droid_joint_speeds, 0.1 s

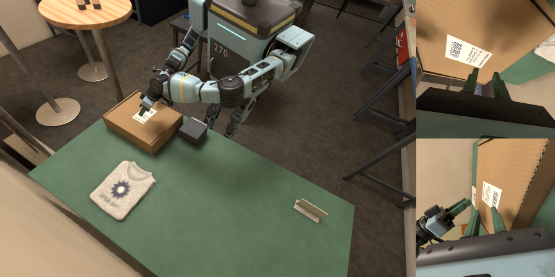R joints 1 33 -22 131 6 -47 96, 419 -184 150, 85 31 -44, -29 -43 -86, 25. L joints 92 1 -102 70 -108 50 18, 540 -115 163, 36 -35 -87, 84 53 13, 32. Torso joints 516. Base. Camera 831 541 900, -47 -36 -81, -71 69 10

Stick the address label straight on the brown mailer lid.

[0.38, 0.28, -0.25, -0.07, 0.25, -0.19, -0.29, 0.76, 0.15, 0.39, 0.01, 0.62, -0.06, 0.11, 0.23, 0.67, 0.001, 0.000, 0.000, 0.00]
